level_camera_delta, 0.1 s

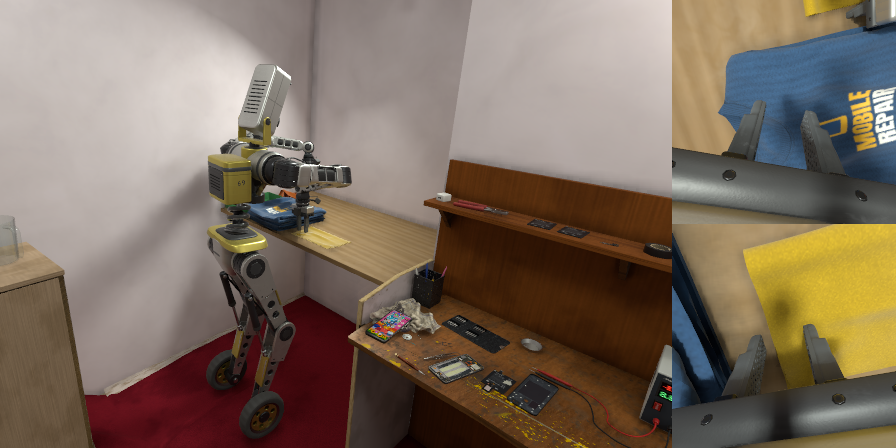R -123 654 1830, 4 100 -3, 73 -5 -69, 38. L -110 494 2027, 7 98 -20, -93 0 -36, 36. Base. Camera 1492, 2 32 95, 100 -6 0

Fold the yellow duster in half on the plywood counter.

R500502499500500500501 L500500500 B500500500
